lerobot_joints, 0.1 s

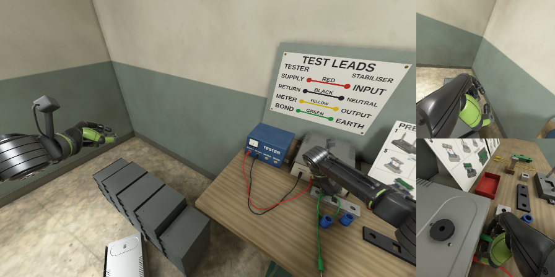R joints 66 39 -75 60 42 -90 158, 599 -430 26, 46 -8 -89, -55 -81 -21, 13, tips 17 27 107, 17 67 108, 7 43 73, -10 41 62, -22 40 57. L joints -31 90 36 131 39 -49 132, 498 330 314, 66 -55 -50, -64 -77 -1, 12, tips 17 -28 106, 17 -67 108, 6 -43 74, -10 -40 66, -21 -39 60. Torso joints 468. Base. Camera 110 9 602, 80 7 -59, 9 -100 0
{"right_j1.pos": 65.6, "right_j2.pos": 38.6, "right_j3.pos": -75.3, "right_j4.pos": 59.9, "right_j5.pos": 41.9, "right_j6.pos": -90.4, "right_j7.pos": 158.0, "right_grip.pos": 13, "right_thumb_x.pos": 17.3, "right_thumb_y.pos": 27.3, "right_thumb_z.pos": 106.7, "right_index_x.pos": 17.3, "right_index_y.pos": 66.8, "right_index_z.pos": 107.7, "right_middle_x.pos": 6.5, "right_middle_y.pos": 43.4, "right_middle_z.pos": 73.3, "right_ring_x.pos": -10.0, "right_ring_y.pos": 40.8, "right_ring_z.pos": 62.5, "right_little_x.pos": -22.0, "right_little_y.pos": 39.6, "right_little_z.pos": 56.5, "left_j1.pos": -30.8, "left_j2.pos": 89.6, "left_j3.pos": 36.3, "left_j4.pos": 130.7, "left_j5.pos": 39.4, "left_j6.pos": -49.2, "left_j7.pos": 131.8, "left_grip.pos": 13, "left_thumb_x.pos": 17.1, "left_thumb_y.pos": -27.8, "left_thumb_z.pos": 106.1, "left_index_x.pos": 17.2, "left_index_y.pos": -66.9, "left_index_z.pos": 107.9, "left_middle_x.pos": 6.3, "left_middle_y.pos": -43.4, "left_middle_z.pos": 74.2, "left_ring_x.pos": -10.0, "left_ring_y.pos": -40.3, "left_ring_z.pos": 66.0, "left_little_x.pos": -21.4, "left_little_y.pos": -39.2, "left_little_z.pos": 59.5, "t1.pos": 467.6, "forward.pos": 0.0, "left.pos": 0.0, "turn_left.pos": 0.0}

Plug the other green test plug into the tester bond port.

{"right_j1.pos": 65.7, "right_j2.pos": 38.9, "right_j3.pos": -75.2, "right_j4.pos": 60.7, "right_j5.pos": 41.9, "right_j6.pos": -91.0, "right_j7.pos": 158.3, "right_grip.pos": 13, "right_thumb_x.pos": 17.2, "right_thumb_y.pos": 27.1, "right_thumb_z.pos": 106.0, "right_index_x.pos": 17.3, "right_index_y.pos": 67.2, "right_index_z.pos": 107.9, "right_middle_x.pos": 6.5, "right_middle_y.pos": 43.5, "right_middle_z.pos": 74.2, "right_ring_x.pos": -10.0, "right_ring_y.pos": 40.8, "right_ring_z.pos": 63.6, "right_little_x.pos": -21.0, "right_little_y.pos": 39.5, "right_little_z.pos": 58.0, "left_j1.pos": -30.8, "left_j2.pos": 89.6, "left_j3.pos": 36.3, "left_j4.pos": 130.7, "left_j5.pos": 39.4, "left_j6.pos": -49.2, "left_j7.pos": 131.8, "left_grip.pos": 13, "left_thumb_x.pos": 17.1, "left_thumb_y.pos": -27.8, "left_thumb_z.pos": 106.2, "left_index_x.pos": 17.0, "left_index_y.pos": -66.6, "left_index_z.pos": 107.8, "left_middle_x.pos": 6.2, "left_middle_y.pos": -43.5, "left_middle_z.pos": 74.4, "left_ring_x.pos": -10.0, "left_ring_y.pos": -40.2, "left_ring_z.pos": 66.1, "left_little_x.pos": -21.4, "left_little_y.pos": -38.7, "left_little_z.pos": 59.8, "t1.pos": 467.6, "forward.pos": 0.0, "left.pos": -0.1, "turn_left.pos": 0.0}
